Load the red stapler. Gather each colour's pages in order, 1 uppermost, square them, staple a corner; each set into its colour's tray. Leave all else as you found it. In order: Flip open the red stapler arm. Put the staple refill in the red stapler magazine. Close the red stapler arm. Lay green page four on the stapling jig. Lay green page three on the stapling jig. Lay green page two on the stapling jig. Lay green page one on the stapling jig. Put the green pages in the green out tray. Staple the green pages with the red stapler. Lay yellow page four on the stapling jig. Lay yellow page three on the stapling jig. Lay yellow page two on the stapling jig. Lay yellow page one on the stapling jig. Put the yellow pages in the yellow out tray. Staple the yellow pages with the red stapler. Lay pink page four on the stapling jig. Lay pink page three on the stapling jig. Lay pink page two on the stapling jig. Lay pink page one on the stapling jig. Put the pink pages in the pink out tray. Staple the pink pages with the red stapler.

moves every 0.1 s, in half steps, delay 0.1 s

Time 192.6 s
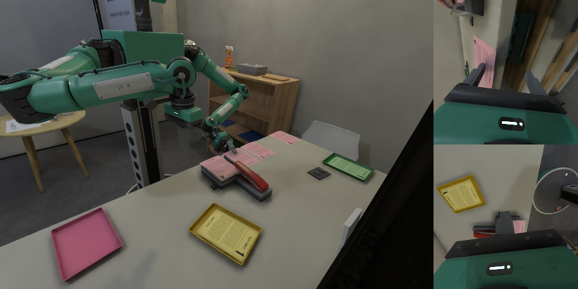C529 R480576380500600500424500565000e390539369 L524637460553554434466584541091e543583573

L487502514
L498488504
L501472502500500500500
L503462501486498487500
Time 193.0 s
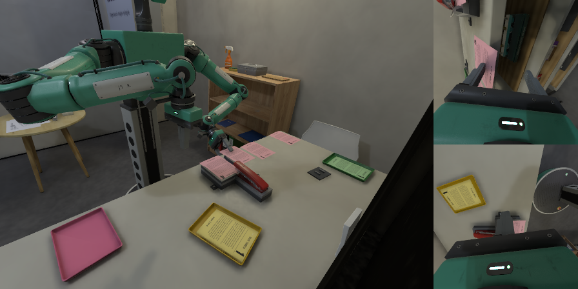C529 R480577380500600500424500565000e390539369 L522636463553554434466584542090e543583573

L502462499469500474460e487514510
L504468495464500470460e485518506
L506474494468500472460e485518502
L502484496478500482460
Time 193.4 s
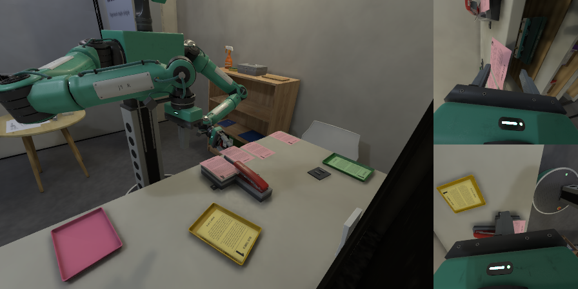C529 R480576380500600500424500565000e390539369 L523629462560532427480595525056e541585575

L499492498488500491460
L498494501495500496460
L498494501496500498460
L499496503497500499469
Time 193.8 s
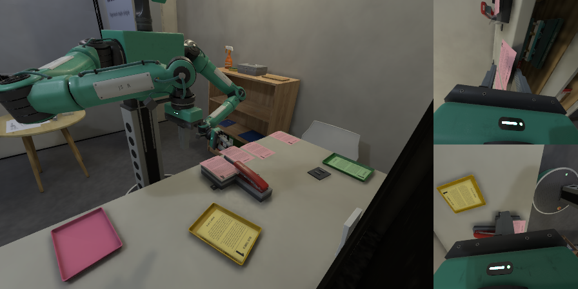C529 R480576380500600500424500565000e390539369 L523627461562519424488598514031e540587576

hold
L498498501
hold
hold
hold
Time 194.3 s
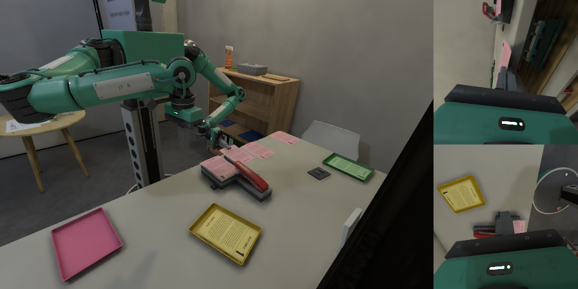C529 R480576380500600500424500565000e390539369 L523626461562518424488598513002e539587576

L499484503
L498466504
L493438504e516480500
L489414504499500498500e520476498
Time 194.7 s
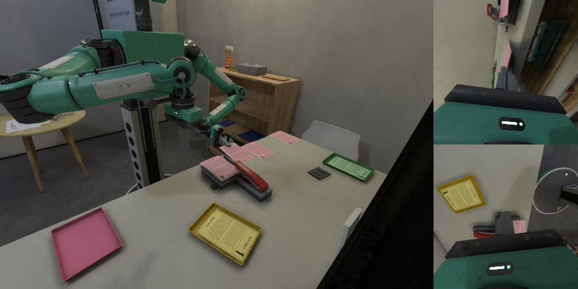C529 R480576380500600500424500565000e390539369 L523621462562518424488598513002e540586576

L474408499e513486486
L456414488e505500465
L430440466e487528429
L407466447e466550402
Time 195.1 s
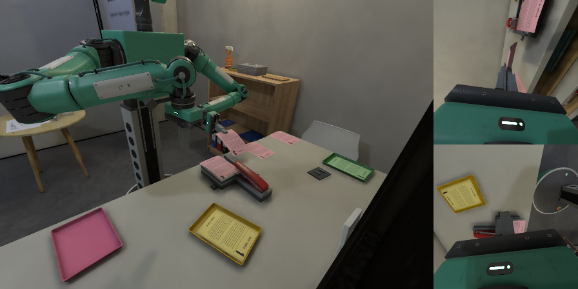C529 R480576380500600500424500565000e390539369 L516602460562517424489598513002e543583573

L396484440e450558388
L399494440e444552394
L417516451e445544421
L444540463e457532453
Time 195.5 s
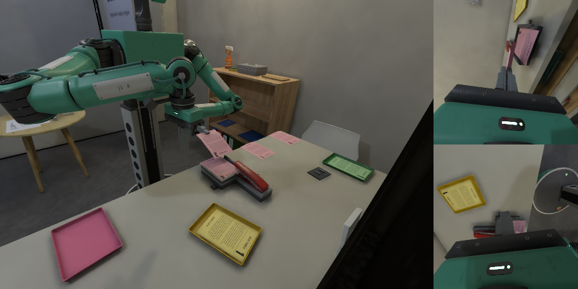C529 R480577380500600500424500565000e390539369 L494600447562517424489599513002e533595550

L478552474502502503500e476518479
L502554476506502506500e492506493
L523544468513500511500
L535526461518500515500
